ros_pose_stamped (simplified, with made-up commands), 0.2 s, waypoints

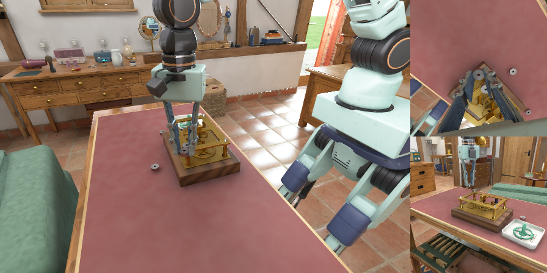R 577 -12 151, 1 0 -100, 89 -46 1, 22. Base. Camera 673 398 428, -29 -81 -52, -94 35 -1
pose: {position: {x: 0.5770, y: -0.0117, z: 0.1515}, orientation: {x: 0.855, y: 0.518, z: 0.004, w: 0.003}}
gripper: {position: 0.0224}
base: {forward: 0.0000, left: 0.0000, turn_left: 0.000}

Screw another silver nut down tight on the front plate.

pose: {position: {x: 0.4732, y: -0.0490, z: 0.1596}, orientation: {x: 0.529, y: 0.848, z: -0.003, w: 0.002}}
gripper: {position: 0.0146}
